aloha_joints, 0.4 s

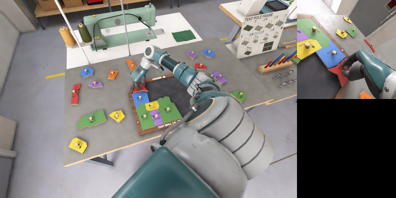R joints 21 48 -18 70 87 -82 -87, 485 -348 42, -1 0 -100, 19 98 -1, 4, tips 14 35 124, 25 54 126, 6 55 125, -10 43 56, -22 41 51. Torso joints 812. Base. Head -44 59. Camera 101 -53 697, 36 -35 -86, -70 -72 0
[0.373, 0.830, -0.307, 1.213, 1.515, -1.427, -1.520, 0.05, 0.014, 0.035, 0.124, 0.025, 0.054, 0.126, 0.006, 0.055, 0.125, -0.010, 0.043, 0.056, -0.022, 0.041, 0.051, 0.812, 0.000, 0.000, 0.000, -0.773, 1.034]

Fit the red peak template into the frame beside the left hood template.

[0.381, 0.810, -0.318, 1.187, 1.503, -1.417, -1.538, 0.00, 0.016, 0.043, 0.122, 0.023, 0.047, 0.123, 0.006, 0.055, 0.125, -0.010, 0.042, 0.056, -0.021, 0.041, 0.051, 0.812, 0.000, 0.000, 0.000, -0.772, 1.034]
